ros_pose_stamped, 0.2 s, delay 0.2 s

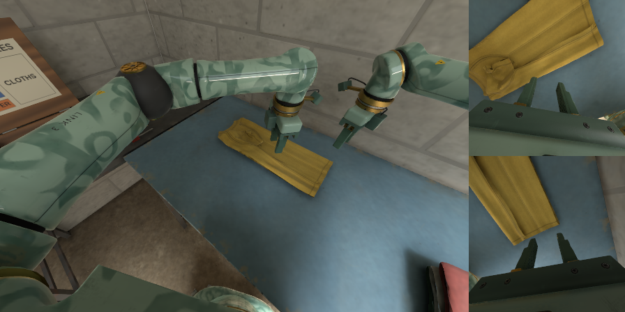R 601 -212 952, -1 4 -100, 77 -63 -3, 40. L 545 -18 950, 5 0 -100, -93 -36 -4, 40. Base. Camera 172 18 1298, 64 16 -76, 24 -97 0
right_pose: {position: {x: 0.6009, y: -0.2123, z: 0.9519}, orientation: {x: -0.904, y: -0.427, z: -0.004, w: 0.020}}
right_gripper: {position: 0.0400}
left_pose: {position: {x: 0.5446, y: -0.0185, z: 0.9497}, orientation: {x: -0.825, y: 0.565, z: -0.019, w: 0.012}}
left_gripper: {position: 0.0399}
base: {forward: 0.0000, left: 0.0000, turn_left: 0.000}

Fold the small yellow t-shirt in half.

right_pose: {position: {x: 0.6051, y: -0.2156, z: 0.9445}, orientation: {x: -0.952, y: -0.305, z: -0.007, w: 0.026}}
left_pose: {position: {x: 0.5309, y: -0.0520, z: 0.9429}, orientation: {x: -0.862, y: 0.505, z: -0.029, w: 0.014}}
